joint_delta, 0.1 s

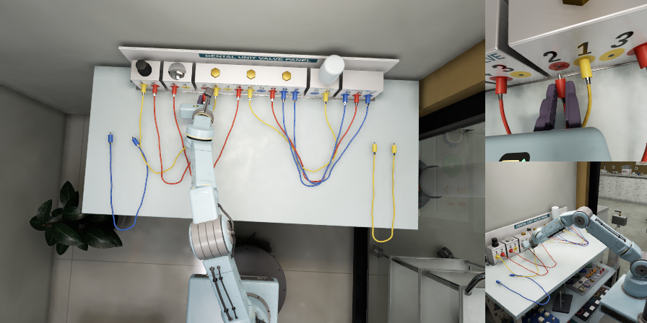R joints -20 51 -6 76 118 -11 82, 804 177 58, 77 1 -63, 0 -100 -2, 13. Torso joints 538. Base. Camera 494 35 1264, 9 1 -100, 5 -100 0

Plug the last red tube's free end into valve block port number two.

R534501559489524460463487 B500500500
